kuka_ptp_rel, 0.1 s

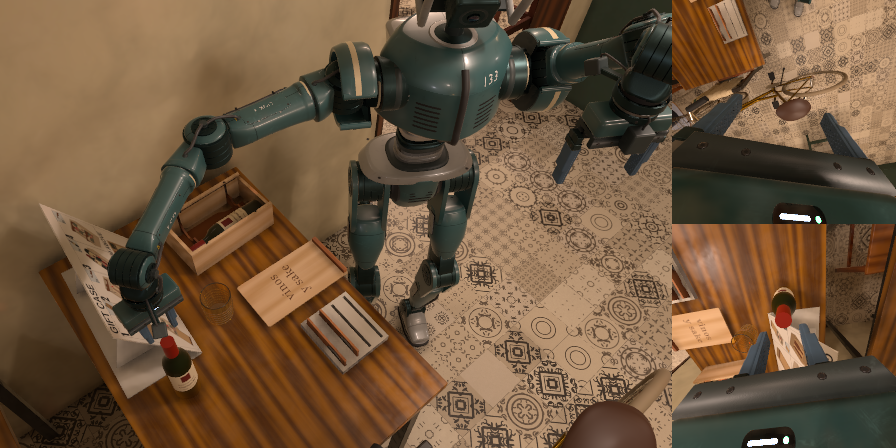R joints 80 72 -81 50 -91 87 -56, 433 -651 1039, 1 1 -100, 55 -84 0, 42. L joints 135 8 -103 48 128 -115 44, 476 78 1420, 0 0 -100, 0 100 0, 110. Torso joints 500. Base. Camera 977 -437 2025, -60 13 -79, 17 98 4

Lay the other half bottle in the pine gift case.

R: PTP_REL {A1 -0.07, A2 -0.69, A3 -0.12, A4 -0.92, A5 -0.06, A6 0.10, A7 -0.54}
L: PTP_REL {A1 -0.08, A2 0.01, A3 -0.03, A4 -0.11, A5 -0.05, A6 0.00, A7 -0.13}
